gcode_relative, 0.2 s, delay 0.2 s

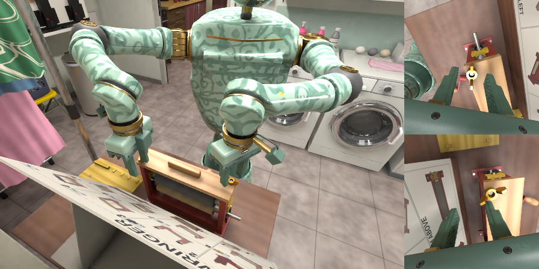R 527 -259 216, -1 1 -100, -97 24 1, 40. L 535 -21 214, 0 0 -100, 63 -77 0, 40. Base. Camera 868 -63 619, -77 -8 -64, -11 99 1

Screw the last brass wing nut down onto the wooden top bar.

T1 G91 G1 X-14.7 Y-11.7 Z-0.3 A0.1 B0.1 C0.2 S40.2
T2 G91 G1 X-0.1 Y-0.3 Z-0.5 A0.2 B-0.3 C-0.2 S0.2
